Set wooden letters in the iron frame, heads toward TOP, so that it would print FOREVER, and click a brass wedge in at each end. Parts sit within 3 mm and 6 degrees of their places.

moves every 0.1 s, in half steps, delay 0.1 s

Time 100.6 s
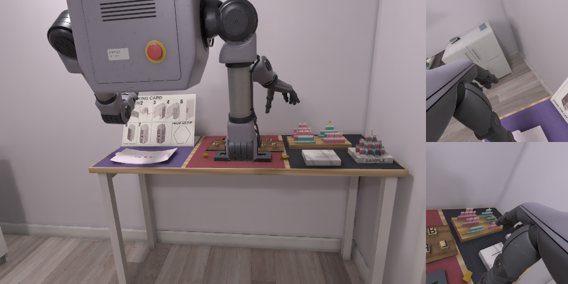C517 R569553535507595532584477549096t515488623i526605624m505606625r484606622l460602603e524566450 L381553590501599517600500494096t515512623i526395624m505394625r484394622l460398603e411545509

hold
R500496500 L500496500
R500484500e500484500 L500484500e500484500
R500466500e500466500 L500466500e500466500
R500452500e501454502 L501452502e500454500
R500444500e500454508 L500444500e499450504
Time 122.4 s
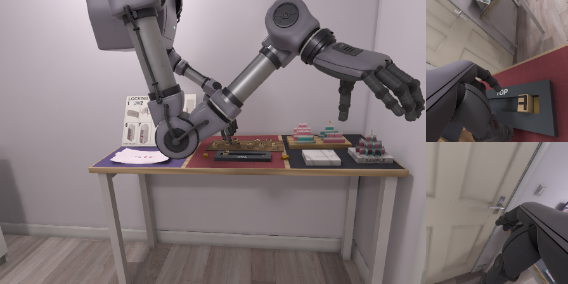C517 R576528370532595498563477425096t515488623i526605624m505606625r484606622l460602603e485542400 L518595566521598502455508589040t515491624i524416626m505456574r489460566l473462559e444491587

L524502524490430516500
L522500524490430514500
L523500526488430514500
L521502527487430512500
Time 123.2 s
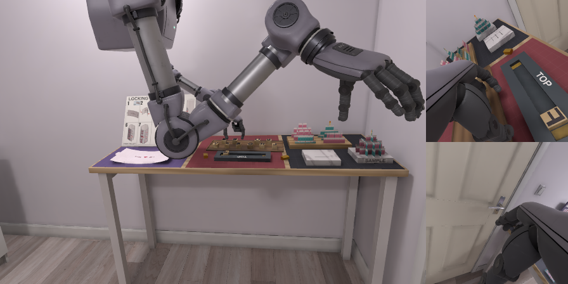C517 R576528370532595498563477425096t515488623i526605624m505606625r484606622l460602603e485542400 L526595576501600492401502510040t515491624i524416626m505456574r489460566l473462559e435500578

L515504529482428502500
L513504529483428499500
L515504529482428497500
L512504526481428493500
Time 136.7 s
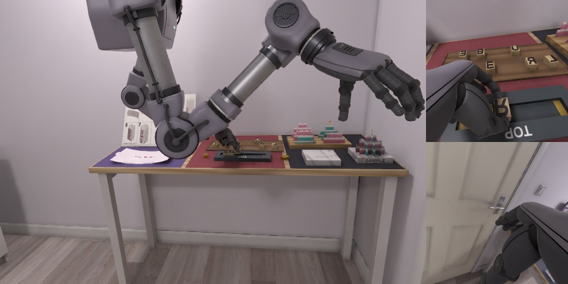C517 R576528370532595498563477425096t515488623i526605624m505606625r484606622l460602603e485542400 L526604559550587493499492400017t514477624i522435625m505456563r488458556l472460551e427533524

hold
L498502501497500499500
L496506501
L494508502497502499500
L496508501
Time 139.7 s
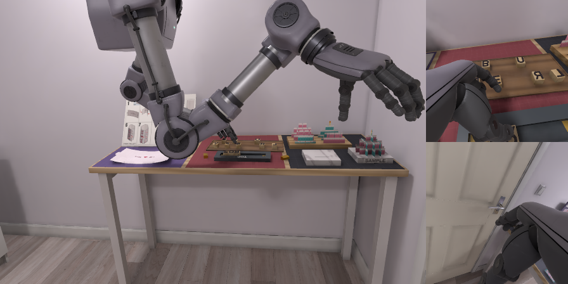C517 R576528370532595498563477425096t515488623i526605624m505606625r484606622l460602603e485542400 L524596570550586491499491400039t515491624i524417625m505457574r489460566l473462559e423526540

L497508597503500501500
L501518585
L510526551
L513526521
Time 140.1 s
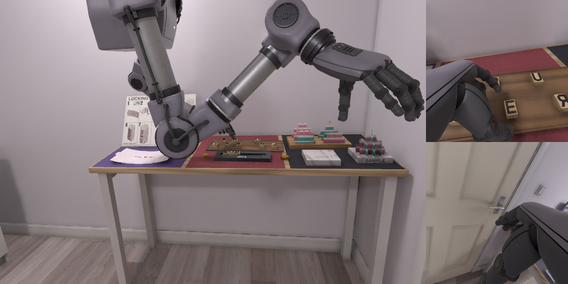C517 R576528370532595498563477425096t515488623i526605624m505606625r484606622l460602603e485542400 L524598591550587493499492400039t515491624i524417625m505457574r489460566l473462559e427519557

L509518501
hold
hold
hold
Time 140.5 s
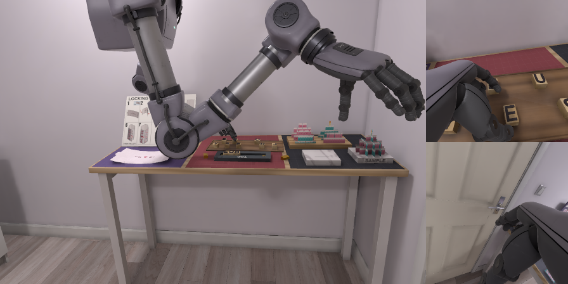C517 R576528370532595498563477425096t515488623i526605624m505606625r484606622l460602603e485542400 L525601594550587493499492400039t515491624i524417625m505457574r489460566l473462559e430521556

L506512498t500499500i500502500
L512522498502500499500t500495500i499506500
L518530497t500492500i499509500
L518530497t500490500i499510500
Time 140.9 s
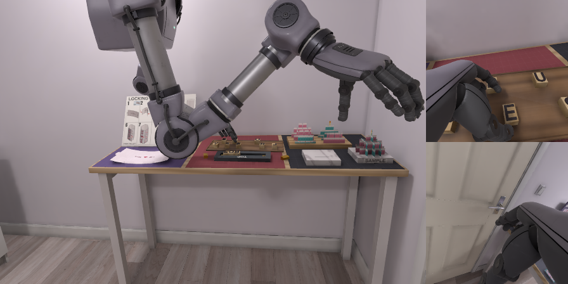C517 R576528370532595498563477425096t515488623i526605624m505606625r484606622l460602603e485542400 L526604593550587493499493400037t515490624i524420625m505457574r489460566l473462559e432523554

L514524498t500490500i499510500
L510516497t500491500i500504500
L504510499t500492500i500504500
Lt501500500i500504500
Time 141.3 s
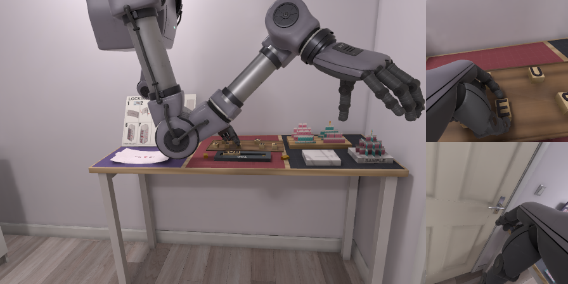C517 R576528370532595498563477425096t515488623i526605624m505606625r484606622l460602603e485542400 L529609593550586494499493400019t515478624i522431625m505457574r489460566l473462559e436528550

Lt501495498i499511497m500500498r500500498l500500498
Lt501488497i499517495m500500497r500500497
Lt501485496m500500497r500500497l500500497
Lt502482496i499515496m500500497r500500497
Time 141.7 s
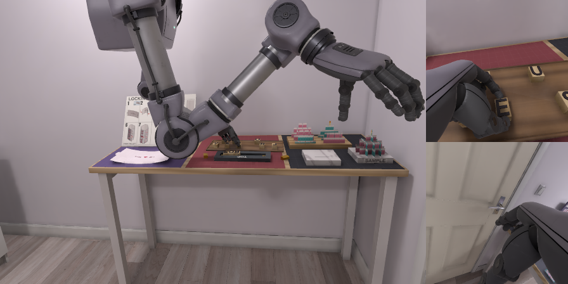C517 R576528370532595498563477425096t515488623i526605624m505606625r484606622l460602603e485542400 L530609593550586494499493400018t515478624i522434625m505456572r489460564l473462558e437528550

Lm500500497r500500497l500500498
Lm500500497r500500497l500500498
Li499516495m500500497r500500497l500500498
hold
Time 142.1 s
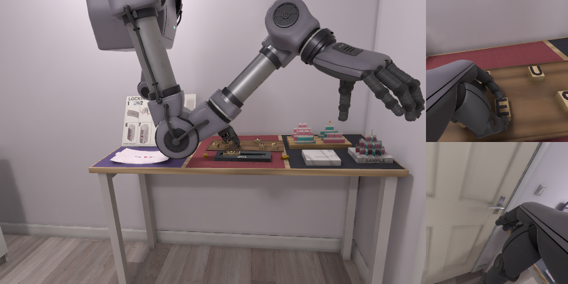C517 R576528370532595498563477425096t515488623i526605624m505606625r484606622l460602603e485542400 L530609593550586494499493400016t514477624i522434625m505456568r489460560l473462555e437528550

L501498502m500500497r500499497l500499498
L500486500
L501470497
L502448485t504484496m500499498r500499499l500499499
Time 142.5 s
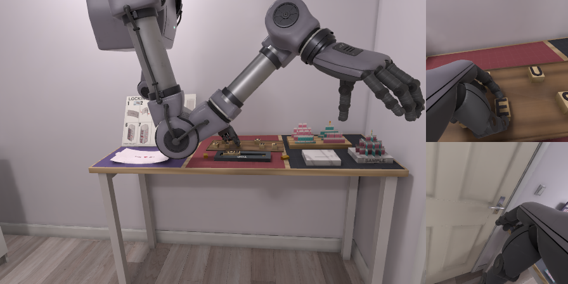C517 R576528370532595498563477425096t515488623i526605624m505606625r484606622l460602603e485542400 L530608593550587494499493400016t514476624i522434625m505456565r488459557l473462553e436528550

L504436467
L506452433
L508478405r500499500l500499499
L509496386497498499500
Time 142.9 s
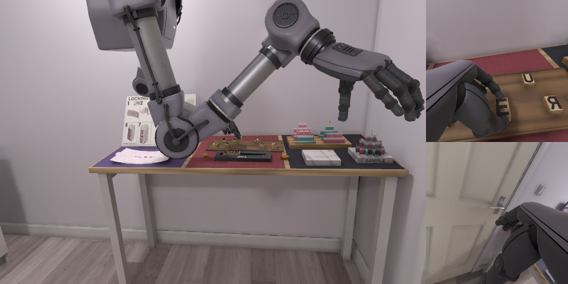C517 R576528370532595498563477425096t515488623i526605624m505606625r484606622l460602603e485542400 L530597586550587494499493400017t514477624i522434625m505455563r488458556l472461552e431525551

L509502388
L509516401
L509530420
L504538451
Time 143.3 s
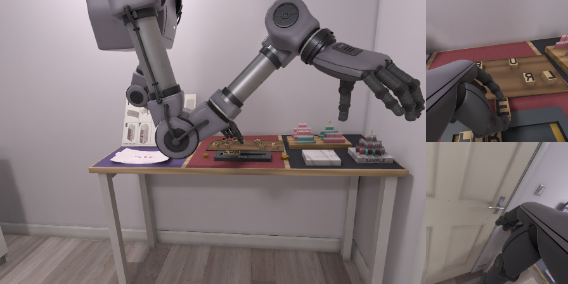C517 R576528370532595498563477425096t515488623i526605624m505606625r484606622l460602603e485542400 L532598564550586494500493400017t514477624i522434625m505455563r488457556l472460551e430533529

L502534479
L499522498
hold
hold
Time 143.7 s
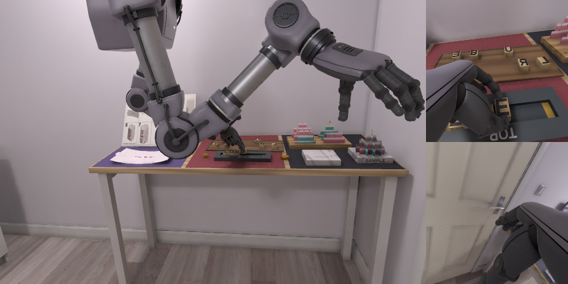C517 R576528370532595498563477425096t515488623i526605624m505606625r484606622l460602603e485542400 L532604557550586494500493400017t514477624i522434625m505455563r488457556l472460551e432535521

hold
hold
L498502501
L496506501
L494508502500502500500
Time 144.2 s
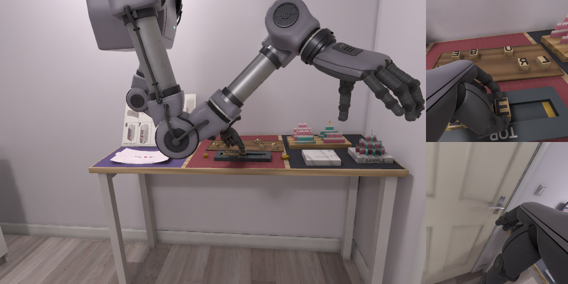C517 R576528370532595498563477425096t515488623i526605624m505606625r484606622l460602603e485542400 L532605557550586493500492400017t514477624i522434625m505455563r488457556l472460551e432535521

L496510501
L498510501
L500508500
L498508501
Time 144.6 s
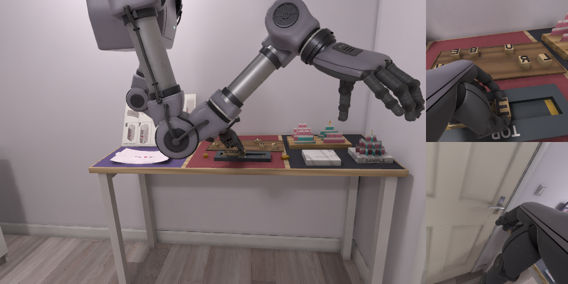C517 R576528370532595498563477425096t515488623i526605624m505606625r484606622l460602603e485542400 L531607557550586493499492400017t514477624i522434625m505455563r488457556l472460551e432535522

L498508501
hold
L500504500
hold
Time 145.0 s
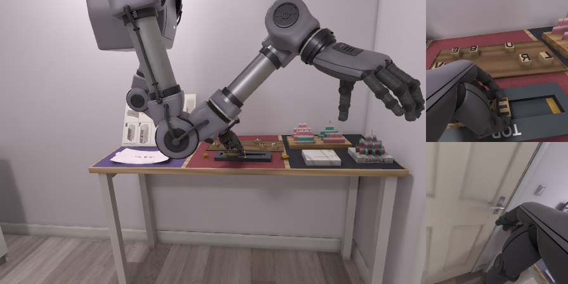C517 R576528370532595498563477425096t515488623i526605624m505606625r484606622l460602603e485542400 L531608558550586493499492400017t514477624i522434625m505455563r488457556l472460551e432535522

hold
hold
Lt501492499i499509498
L500500500501500502500t501500500i500501500
Lt500501500i500499500
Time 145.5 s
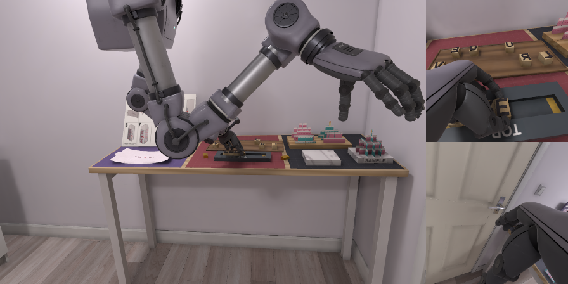C517 R576528370532595498563477425096t515488623i526605624m505606625r484606622l460602603e485542400 L531608558550586493499492400018t514477624i522434626m505455563r488457556l472460551e433535522

hold
Lt500500499i500499500
Lt500501500i500499500
L500498500t500505500i500495500m500500501
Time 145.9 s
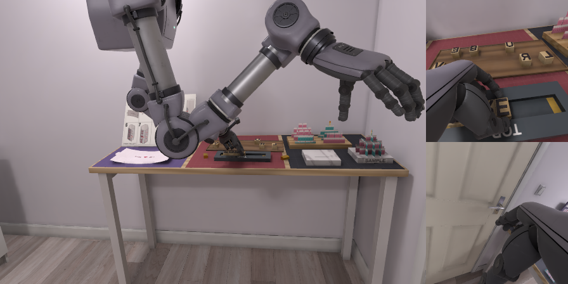C517 R576528370532595498563477425096t515488623i526605624m505606625r484606622l460602603e485542400 L531608558550587493499493400020t514479624i522432626m505455563r488457556l472460551e433536522

L500494500499500498500t500508501i501490500m500501505r500502504l500501504
L500484500t500510501i501488500m500500506r500501505l501503505
L499470503t501509500i501490500m500500506r500501505l501502506
L495448512502500506500t501505500m500500506r500501505l500501504
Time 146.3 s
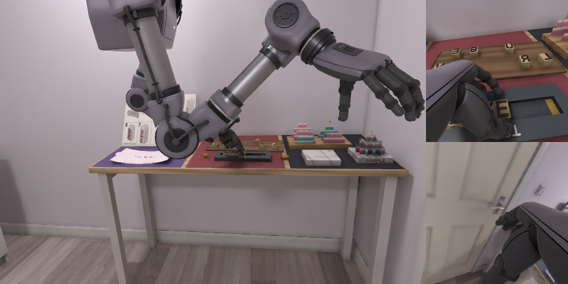C517 R576528370532595498563477425096t515488623i526605624m505606625r484606622l460602603e485542400 L531606558550586493499492400035t514488625i523420626m505456568r488459560l473462555e432535522

L487432525504500513500t500501500m500501505r500501505l500500503
L474444552508500531500
L457468578509502550500l500500501
L453486592510502560500
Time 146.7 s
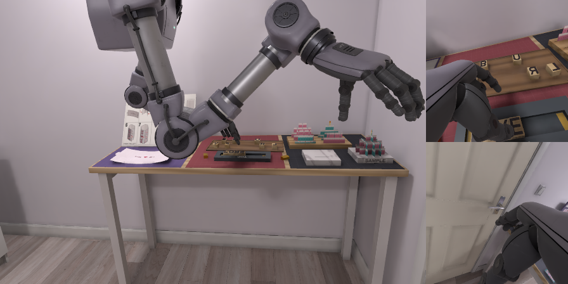C517 R576528370532595498563477425096t515488623i526605624m505606625r484606622l460602603e485542400 L527595565537593496500496400039t515491625i524417626m505457574r489460566l473462559e429533528

L451494597513502563500
L450498595513502561500
L448502596513502561500
L451510586513500555500
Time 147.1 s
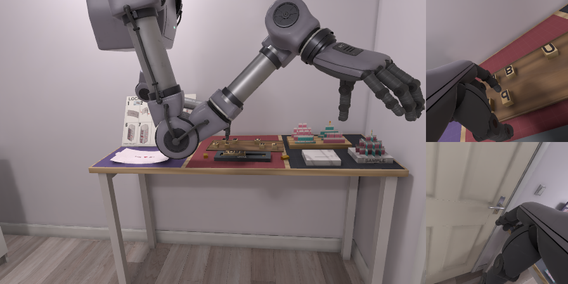C517 R576528370532595498563477425096t515488623i526605624m505606625r484606622l460602603e485542400 L515594585496600504498504400039t515490625i524417626m505457574r489460566l473462559e435530545

L456520572510500547500
L466528546508500531500
L479528525
L488522508501500504500
